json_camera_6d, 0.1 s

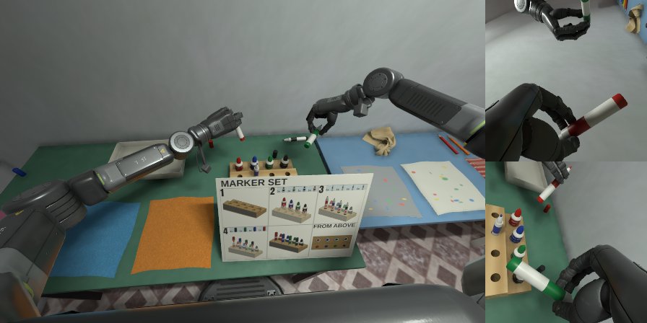R 257 -111 651, 0 62 79, -83 -44 34, 14, tips 14 29 125, 23 58 125, 7 57 125, -10 43 56, -22 42 51. L -36 -152 670, 21 -48 85, -89 26 37, 13, tips 16 -32 125, 24 -61 126, 7 -61 125, -10 -43 55, -22 -42 51. Base. Head -4 52. Camera 679, 0 -61 -79
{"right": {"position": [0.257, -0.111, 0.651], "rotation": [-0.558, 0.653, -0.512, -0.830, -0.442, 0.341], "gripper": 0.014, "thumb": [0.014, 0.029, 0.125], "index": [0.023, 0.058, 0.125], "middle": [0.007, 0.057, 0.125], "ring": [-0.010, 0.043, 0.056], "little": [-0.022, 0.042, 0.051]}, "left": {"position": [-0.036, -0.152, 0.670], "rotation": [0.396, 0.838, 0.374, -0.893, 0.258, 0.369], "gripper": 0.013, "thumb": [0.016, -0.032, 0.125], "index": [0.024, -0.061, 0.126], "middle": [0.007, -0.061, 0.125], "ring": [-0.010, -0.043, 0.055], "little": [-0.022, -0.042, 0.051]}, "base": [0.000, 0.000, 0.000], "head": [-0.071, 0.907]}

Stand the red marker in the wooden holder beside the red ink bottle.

{"right": {"position": [0.257, -0.111, 0.651], "rotation": [-0.558, 0.653, -0.512, -0.830, -0.441, 0.341], "gripper": 0.000, "thumb": [0.014, 0.046, 0.121], "index": [0.023, 0.055, 0.124], "middle": [0.005, 0.048, 0.120], "ring": [-0.011, 0.043, 0.056], "little": [-0.022, 0.041, 0.051]}, "left": {"position": [-0.033, -0.138, 0.657], "rotation": [0.305, 0.838, 0.451, -0.905, 0.107, 0.413], "gripper": 0.000, "thumb": [0.017, -0.047, 0.120], "index": [0.023, -0.053, 0.123], "middle": [0.006, -0.052, 0.121], "ring": [-0.010, -0.043, 0.055], "little": [-0.022, -0.042, 0.051]}, "base": [0.000, 0.000, 0.000], "head": [-0.070, 0.907]}
